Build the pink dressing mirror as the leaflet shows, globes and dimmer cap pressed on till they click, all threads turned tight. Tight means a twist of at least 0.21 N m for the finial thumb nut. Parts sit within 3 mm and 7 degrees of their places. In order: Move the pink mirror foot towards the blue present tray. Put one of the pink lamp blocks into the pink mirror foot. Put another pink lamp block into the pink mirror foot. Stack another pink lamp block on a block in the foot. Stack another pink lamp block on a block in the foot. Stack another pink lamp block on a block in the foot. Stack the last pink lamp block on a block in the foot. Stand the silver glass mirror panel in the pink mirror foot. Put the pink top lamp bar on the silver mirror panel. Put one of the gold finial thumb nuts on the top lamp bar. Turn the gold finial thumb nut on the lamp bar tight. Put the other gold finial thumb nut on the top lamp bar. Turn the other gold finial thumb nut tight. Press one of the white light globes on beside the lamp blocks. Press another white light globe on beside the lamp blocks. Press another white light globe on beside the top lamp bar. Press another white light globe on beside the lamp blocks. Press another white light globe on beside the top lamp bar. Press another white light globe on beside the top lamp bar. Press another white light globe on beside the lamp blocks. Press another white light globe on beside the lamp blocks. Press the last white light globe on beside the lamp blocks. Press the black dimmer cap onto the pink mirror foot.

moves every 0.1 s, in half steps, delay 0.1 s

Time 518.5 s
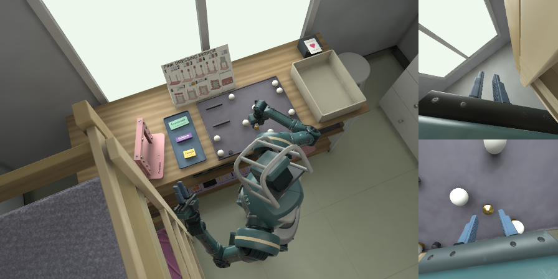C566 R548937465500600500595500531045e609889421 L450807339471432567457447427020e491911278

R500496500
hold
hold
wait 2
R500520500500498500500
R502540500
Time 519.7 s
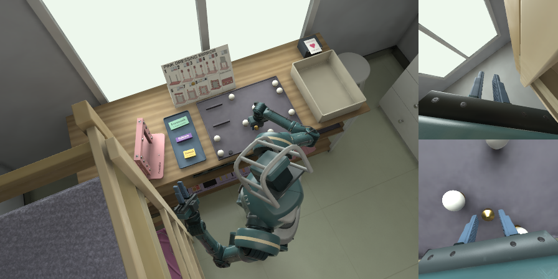C566 R548946465500600500595500532045e609890420 L450807339471432567457446427020e491911278

R500508500500500500460
R500502500500500500464
hold
hold
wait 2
R500466500
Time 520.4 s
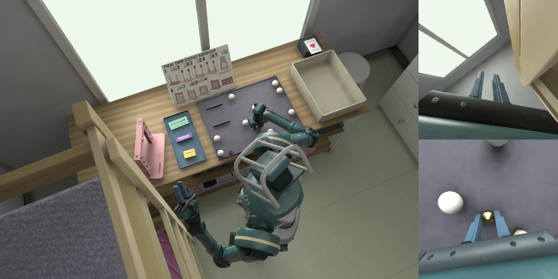C566 R548948465500600500595500532027e608891420 L450807339471432567457447427020e491911278

R504432501
R519422507
R538436513
R551474519
R553512519
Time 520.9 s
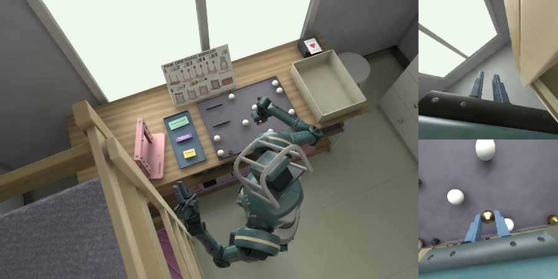C566 R554932467500600500595500532027e611887420 L450807339471432567457447427020e491911278

R534520513
hold
hold
hold
R500522498
